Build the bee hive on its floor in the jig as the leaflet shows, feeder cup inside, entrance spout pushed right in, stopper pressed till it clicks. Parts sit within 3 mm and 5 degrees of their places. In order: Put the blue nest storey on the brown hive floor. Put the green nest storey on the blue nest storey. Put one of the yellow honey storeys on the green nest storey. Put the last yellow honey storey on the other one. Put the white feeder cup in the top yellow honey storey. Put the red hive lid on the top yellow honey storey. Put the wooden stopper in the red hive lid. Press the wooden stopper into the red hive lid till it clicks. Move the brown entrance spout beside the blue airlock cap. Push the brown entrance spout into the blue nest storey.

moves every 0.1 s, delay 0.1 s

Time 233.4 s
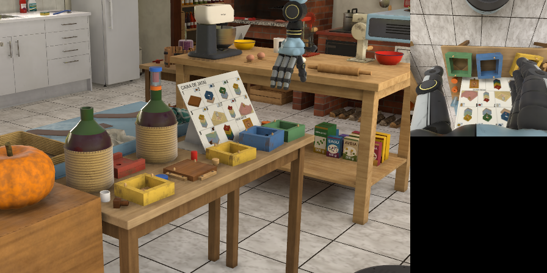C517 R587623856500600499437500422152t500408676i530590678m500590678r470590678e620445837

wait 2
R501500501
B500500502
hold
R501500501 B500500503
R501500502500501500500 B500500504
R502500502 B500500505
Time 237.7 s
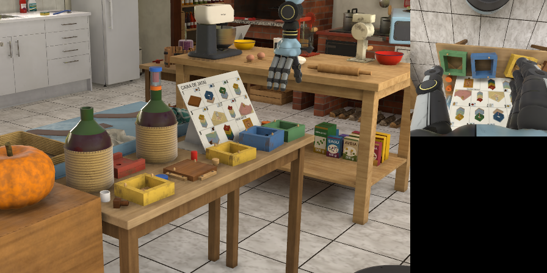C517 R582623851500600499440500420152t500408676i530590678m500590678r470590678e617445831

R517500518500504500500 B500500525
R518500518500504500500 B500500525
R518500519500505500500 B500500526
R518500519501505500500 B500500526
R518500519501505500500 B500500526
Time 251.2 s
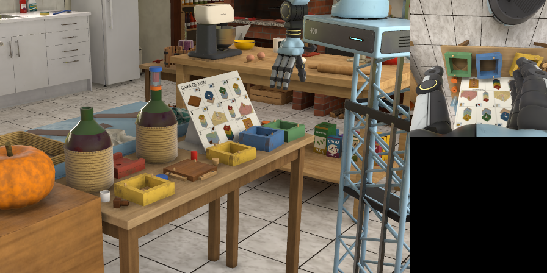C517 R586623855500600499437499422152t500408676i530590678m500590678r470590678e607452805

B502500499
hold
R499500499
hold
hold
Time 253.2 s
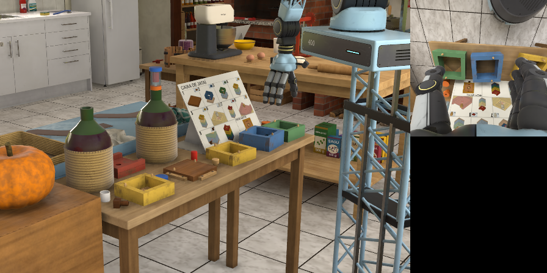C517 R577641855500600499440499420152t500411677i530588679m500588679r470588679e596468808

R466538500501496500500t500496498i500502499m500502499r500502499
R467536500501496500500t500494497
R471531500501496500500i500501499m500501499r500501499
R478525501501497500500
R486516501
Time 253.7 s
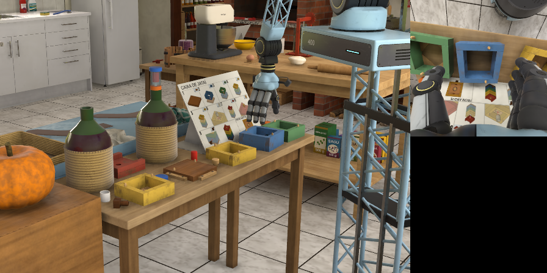C517 R560661856500600499446500416152t500411676i530588678m500588678r470588678e579487814

R491510499500499501500
R495505500
hold
R499501500
hold
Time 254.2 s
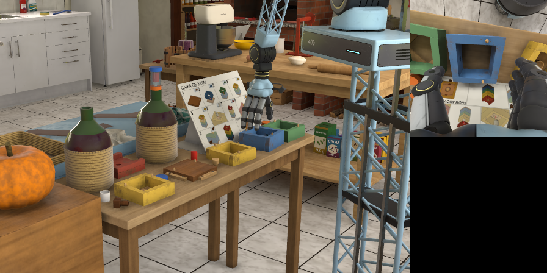C517 R556665856500600500447499415152t500411676i530588678m500588678r470588678e578490814

hold
hold
R501508500
R501517501
R502525502
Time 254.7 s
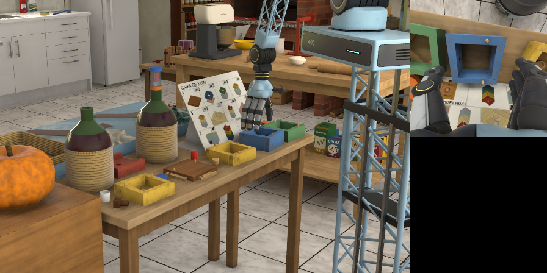C517 R556667856500600499447499415152t500411676i530588678m500588678r470588678e578491815

R502526503
R502522502
R501514501501500500500
R501507501
hold
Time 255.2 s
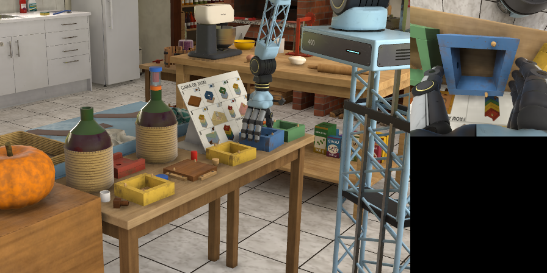C517 R557678857500600500447500415152t500411676i530588678m500588678r470588678e578502817

hold
R500500500
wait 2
Rt500502500i500498500m500498500r500498500
Rt500505500i500495500m500495500r500495500
Rt500508500i500492500m500492500r500492500
Rt500510500i500490500m500490500r500490500
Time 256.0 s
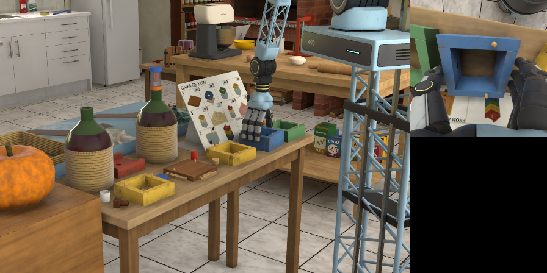C517 R557678857500600500447500415144t500415676i530582678m500582678r470582678e578502817

Rt500503501i500490500m500490500r500490500
Rt500499501i500501500m500501500r500501500
Rt500512504i500497502m500497502r500497502
Rt500527505i500491503m500491503r500491503
Rt500532505i500484503m500484503r500484503
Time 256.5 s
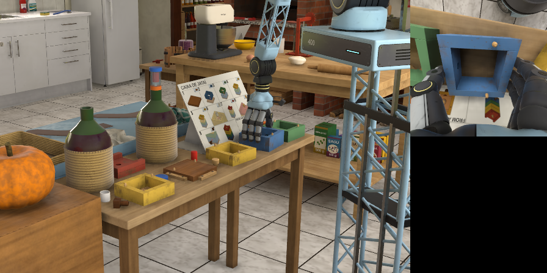C517 R557678857500600500447500415136t500419677i530578679m500578679r470578679e577502817

hold
R500499499t500531503i500481502m500481502r500481502
R499493498500503500500
R498485497500507500500
R493477493500512500500
R488474486500514500500
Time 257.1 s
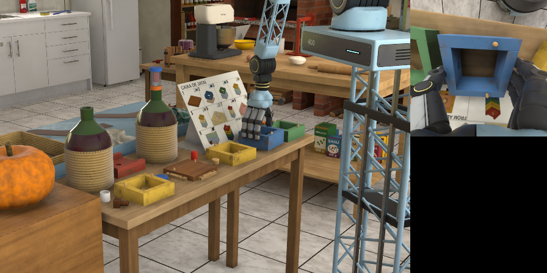C517 R557674856500600500441500419134t500420677i530577679m500577679r470577679e576497816

R480476478500517500500
R475481472499518500500
R470486466499519500500
R468489464499519500500
R468491461500518500500
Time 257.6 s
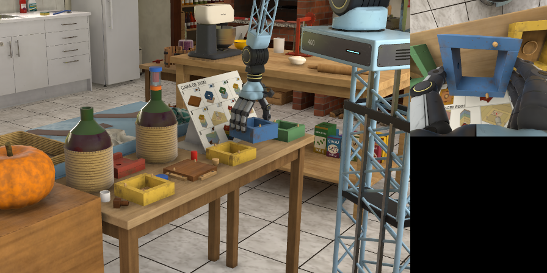C517 R545665843500600500419500442134t500420677i530577679m500577679r470577679e561486807

R469492461500518500500
R468494460499518500500
R468495460499518500500
R469497460499518499500
R469497459499518499500
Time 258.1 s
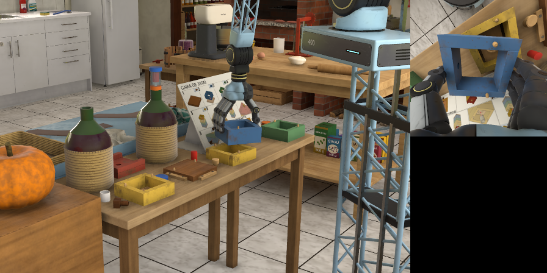C517 R530662825500600500405500469134t500420677i530577679m500577679r470577679e546481797

R469497460499518500500
R470498461500518500500
R470499461500518500500
R470500460500518500500
R470500461500518500500e469500466
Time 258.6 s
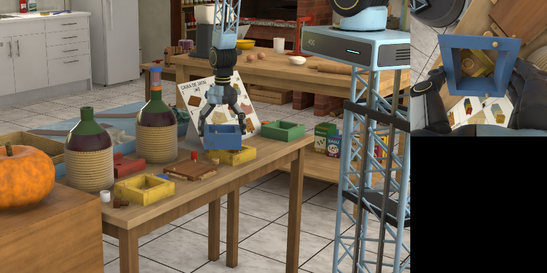C517 R512661803500600500400500506134t500420677i530577679m500577679r470577679e525479778

R471500462500518500500e470500464
R471500462499518500500e472501464
R471500462499518501500
R472502464500519501500
R475505467500518500500
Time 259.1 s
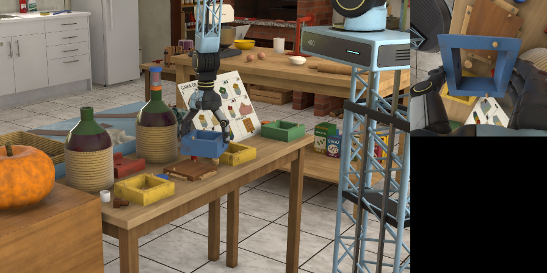C517 R497662783500600500408500539134t500420677i530577679m500577679r470577679e510480760

R480507474500515500500
R486508482500512500500
R494508491500508500500
R497507496500505500500
R499504499
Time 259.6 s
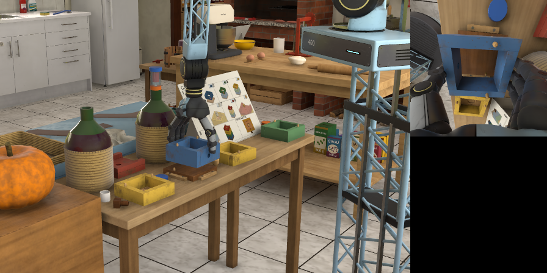C517 R489666773500600500419500559134t500420677i530577679m500577679r470577679e504484751

R500501500500501501500
R501500500
hold
hold
hold
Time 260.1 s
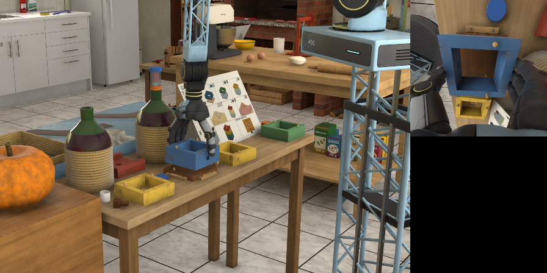C517 R489667773500600500421500561134t500420677i530577679m500577679r470577679e504485752

R499500501
R498501501500501499500
R497503500
R496503498
R497503500
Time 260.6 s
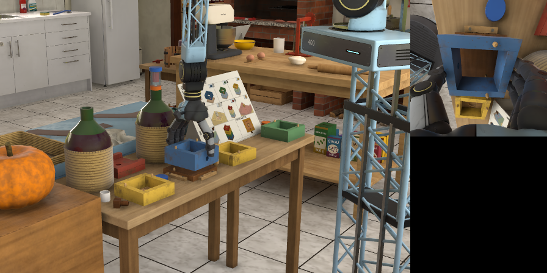C517 R488668773501600500421501562134t500420677i530577679m500577679r470577679e502487750

R497503501
R498504500
R499504500
R501504500
R501504500
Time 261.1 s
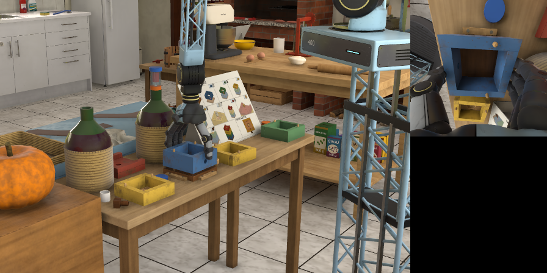C517 R487671773501600500421500562134t500420677i530577679m500577679r470577679e501489750

R500505500
R500505500
R500503500
hold
R500501500500501500500
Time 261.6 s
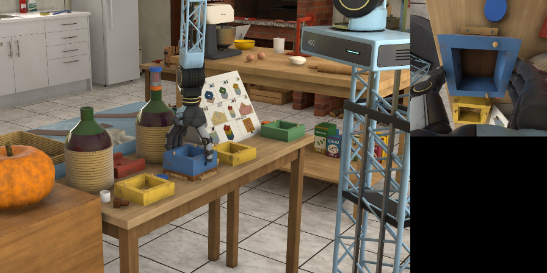C517 R487673773501600500421501562134t500420677i530577679m500577679r470577679e501491750

hold
hold
hold
Rt500515503i500491502m500491502r500491502
R500500500t500501500i500500501m500500501r500500501
Rt500499500i500501500m500501500r500501500
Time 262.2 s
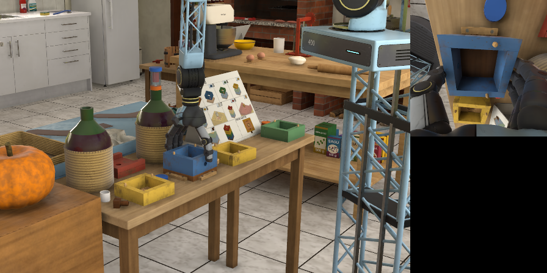C517 R487673773501600500421501562135t500419677i530577679m500577679r470577679e501491750

hold
R500498500t500500501i500501500m500501500r500501500
R501496500t500500501
R502490501t500496500i500505500m500505500r500505500
R504484503500501500500t500494500i500507500m500507500r500507500
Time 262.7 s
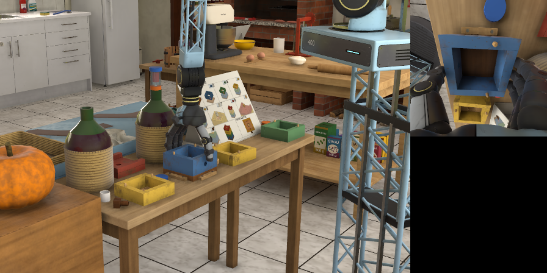C517 R487672773501600500422501562140t500416677i530580679m500580678r470580678e501491750

R512479512500504500500i500506500m500506500r500506500
R522477521500507500500
R531482531500510500500t500499500i500501500m500501500r500501500
R536490536499511500500
R538497539499512500500
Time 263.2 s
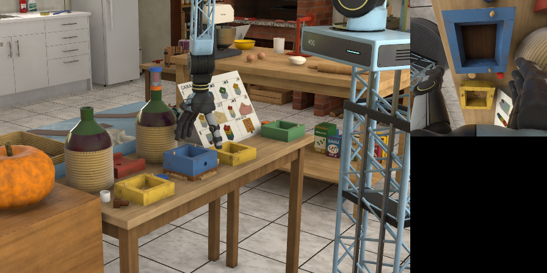C517 R499662785501600500431500572152t500410676i530587678m500587678r470587678e511480760

R538499540500513500500e524499534
R539500539500513500500
R539500538500513500500
R539500539500514500500
R538500540500514500500
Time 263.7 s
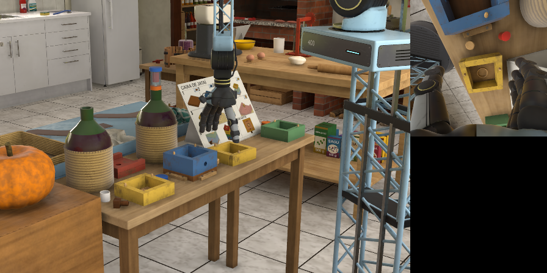C517 R519662806500600499450501586152t500410676i530587678m500587678r470587678e525480778

R537501540500514500500
R537501540500515500500
R537501541500516500500
R536501541500516500500
R536502541501517499500e512511515
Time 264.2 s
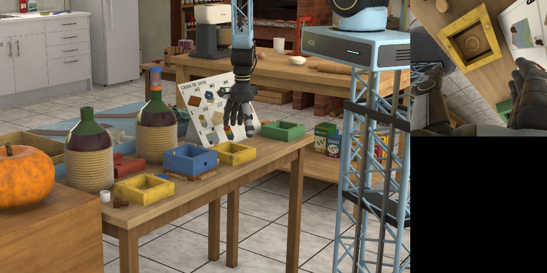C517 R538662827500600499475501597152t500410676i530587678m500587678r470587678e537483791

R535502542501517499500e510513514
R533502542500518500500e510515514
R534503543500518500500
R534503543501518500500
R533503543501518500500
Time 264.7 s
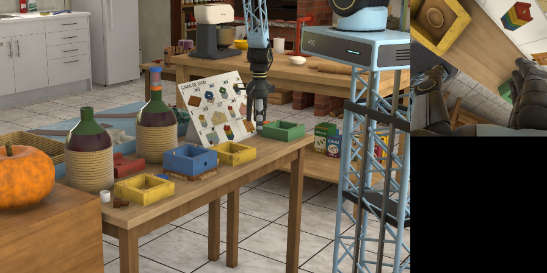C517 R556664849500600499508501600152t500410676i530587678m500587678r470587678e542492798

R533503544501518500500
R533504544501518500500
R532504544501518500500
R532504543501518500500
R532504544501518500500
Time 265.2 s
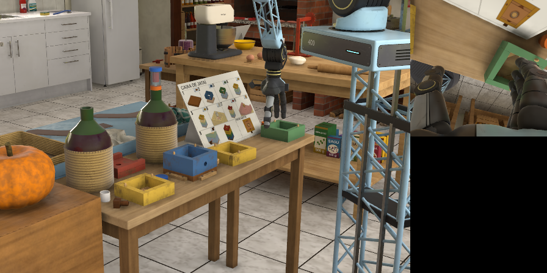C517 R573666872500600499540501592152t500410676i530587678m500587678r470587678e549504806

R531504543501518500500
R526504537501515500500
R520503528501512500500
R514502519501508500500
R509500512501505500500
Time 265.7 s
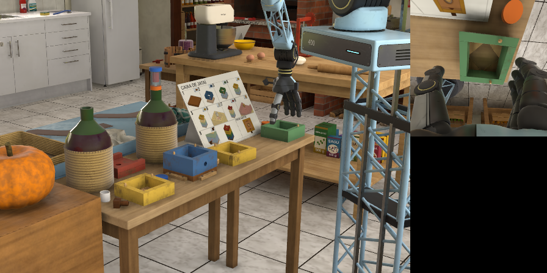C517 R584668888500600499561501580152t500410676i530587678m500587678r470587678e556515812

R505500507
R502500503501501500500
R500500501
hold
hold
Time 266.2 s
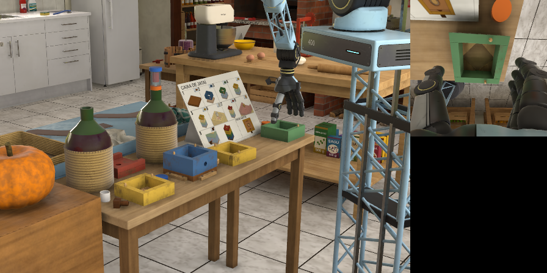C517 R586668891500600500563500577152t500410676i530587678m500587678r470587678e559518813

hold
R500508500e497509499
R499516500e498516500
R498524500
R497524502
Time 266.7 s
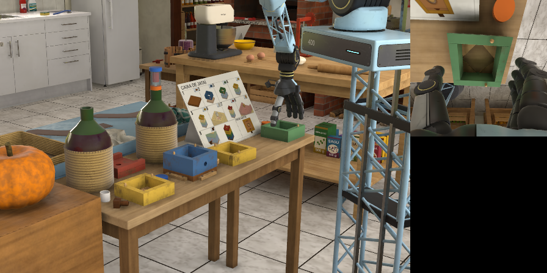C517 R586673891500600500563500578152t500410676i530587678m500587678r470587678e558523813

R498521501
R498514501
R499507500
R500502501
R500500500
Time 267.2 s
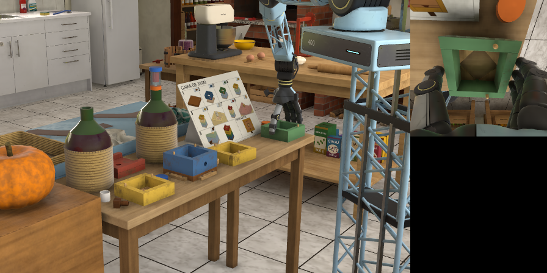C517 R585680892500600500563500578152t500410676i530587678m500587678r470587678e559529814

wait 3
Rt500502500i500497500m500497500r500497500
Rt500506500i500494500m500494500r500493500
Rt500509500i500491500m500491500r500491500
Rt500510499i500490499m500490499r500490499
Rt500509499i500490499m500490499r500490499
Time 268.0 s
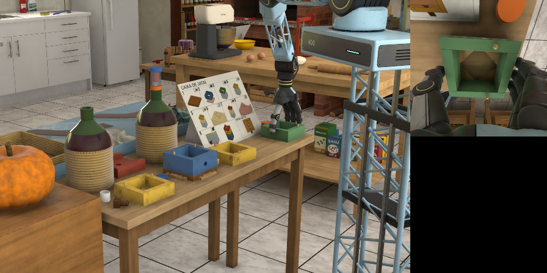C517 R585680892500600500563500578139t500417677i530579679m500579679r470579678e559529814

Rt500504501i500500501m500500501r500499500
Rt500515505i500495502m500495502r500495502
Rt500528506i500489503m500489503r500489503
Rt500531505i500484503m500485503r500485503
Rt500532503i500481502m500481502r500481502
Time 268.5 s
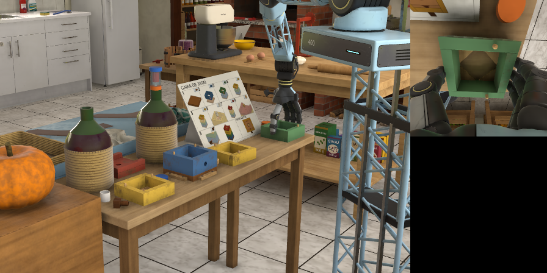C517 R585680891500600500563500578135t500419677i530578678m500578678r470577678e559529814

R500495500t500532502
R500485499t500532503
R497473494500499500500t500533503
R494464486500497500500
R489463474500494500500
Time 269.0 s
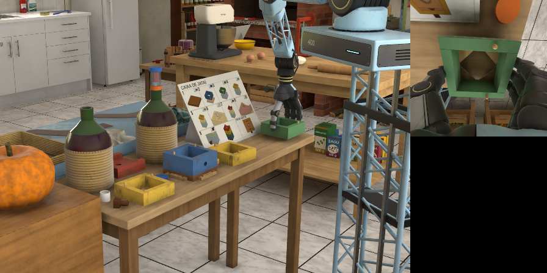C517 R584673890500600500562500578134t500419676i530576678m500576678r470576678e557519812

R485468462500491500500
R482477453499489499500
R480485449499488499500e482462482
R478490448499487500500e484468483
R477492448499486500500e488470484
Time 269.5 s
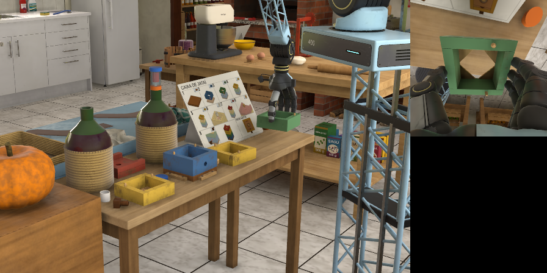C517 R576661869500600501547499588134t500419676i530576678m500576678r470576678e549496804

R475492450499486500500e489472484
R472493452499486500500e490474484
R469494453499485500500
R467495454499484500500
R465495456499483500500
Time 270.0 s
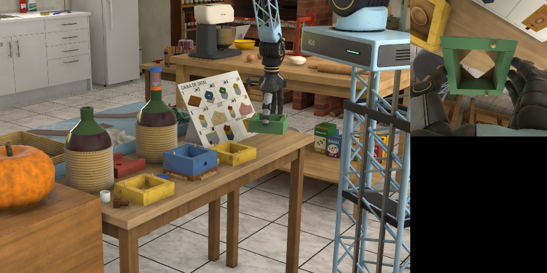C517 R562658843500600501523499597134t500419676i530576678m500576678r470576678e545482796

R462495458499483500500
R461496460499483500500
R460496461499483500500
R460497461499482500500
R458497461499482500500
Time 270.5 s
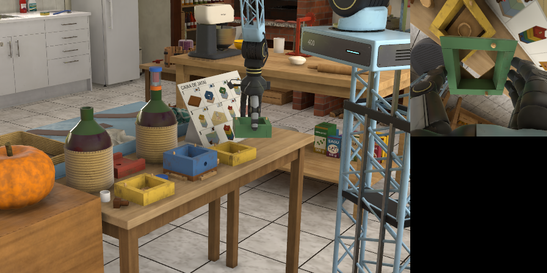C517 R544656824500600501495499600134t500419676i530576678m500576678r470576678e538476789

R458497462499482500500
R458497462499482500500
R459497462500482500500
R458498462500482500500
R458497462500482500500e473498466
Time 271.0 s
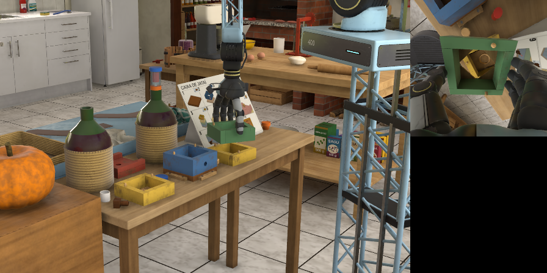C517 R520655802500600500459500591134t500419676i530576678m500576678r470576678e523473772

R458497463500481500500e473499464
R458497462500481501500e474500462
R458498462499481501500e474501460
R462499466500483500500e478502464
R469499472500486500500
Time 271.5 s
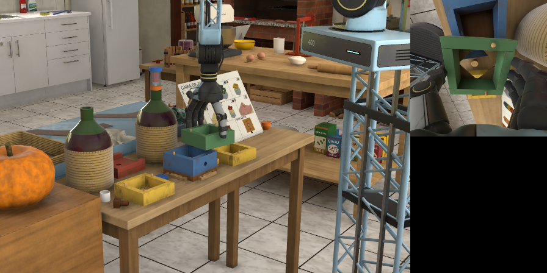C517 R498654783500600500431500572134t500419676i530576678m500576678r470576678e509474752

R478500480500490500500
R486501487500493500500
R491501492
R496501496
R499500499500499501500
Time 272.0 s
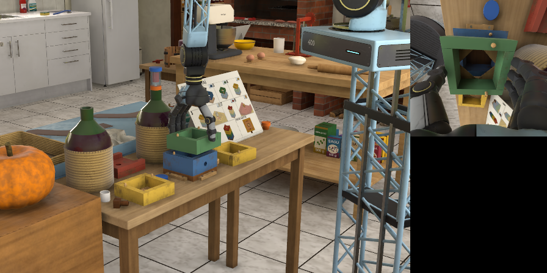C517 R489655775500600500421500562134t500419676i530576678m500576678r470576678e505475745

hold
hold
hold
hold
R499499499
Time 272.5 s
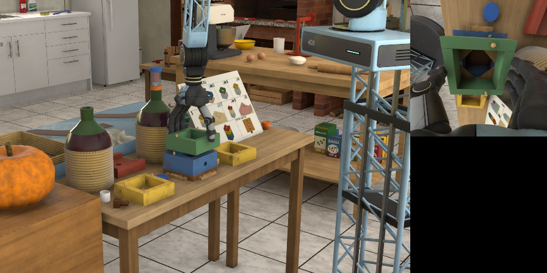C517 R489655775500600500421500561134t500419676i530576678m500576678r470576678e506475747

R497499497
R496499496500500501500
R496500496501500501500
R497500498501500501500
R497501497
